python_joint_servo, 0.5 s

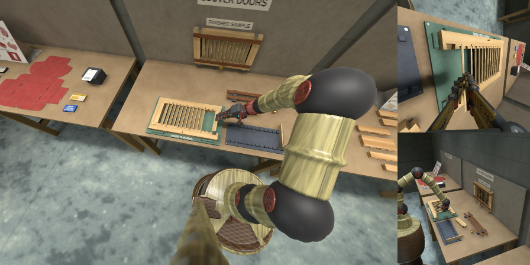R joints 4 2 49 100 62 51 -54, 489 156 95, 4 68 -73, 0 73 68, 5. Torso joints 267. Base. Head 11 66. Camera 35 203 847, 40 8 -91, 19 -98 0
arm.servo_j([0.076, 0.034, 0.857, 1.744, 1.081, 0.882, -0.938])
arm.gripper.move(0.005)
torso.move(0.267)
base.move(0.000, 0.000, 0.000)
head.move(0.187, 1.150)

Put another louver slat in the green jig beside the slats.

arm.servo_j([0.012, 0.062, 0.910, 1.712, 1.205, 0.861, -1.005])
arm.gripper.move(0.000)
